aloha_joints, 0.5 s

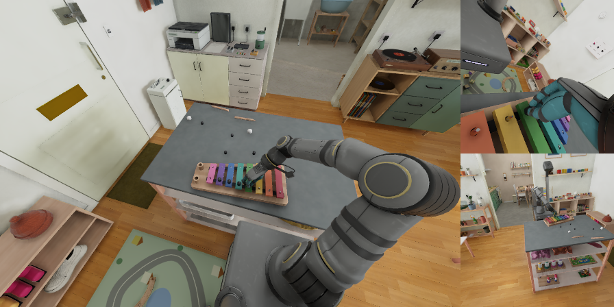R joints 35 28 53 119 23 62 -124, 326 163 80, -9 13 -99, -59 79 16, 3, tips 13 33 104, 18 48 105, 3 49 106. Torso joints 515. Base. Head 15 52. Camera 28 160 664, 59 17 -79, 26 -97 -1
[0.610, 0.493, 0.921, 2.070, 0.406, 1.079, -2.158, 0.03, 0.013, 0.033, 0.104, 0.018, 0.048, 0.105, 0.003, 0.049, 0.106, 0.515, 0.000, 0.000, 0.000, 0.263, 0.908]

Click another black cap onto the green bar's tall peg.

[0.602, 0.499, 0.914, 2.067, 0.397, 1.073, -2.152, 0.00, 0.013, 0.035, 0.103, 0.018, 0.046, 0.105, 0.003, 0.048, 0.105, 0.514, 0.000, 0.000, 0.000, 0.261, 0.908]
